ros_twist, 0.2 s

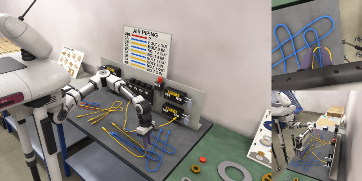R 549 -379 944, 0 -20 -98, -100 -2 0, 23. Base. Camera -150 -853 1705, 69 57 -46, 65 -76 4

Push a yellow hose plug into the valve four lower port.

twist: {linear: {x: -0.001, y: 0.023, z: 0.003}, angular: {x: -0.02, y: 0.00, z: -0.07}}
gripper: {position: 0.023}
cmd_vel: {linear: {x: 0.000, y: 0.000}, angular: {z: 0.00}}
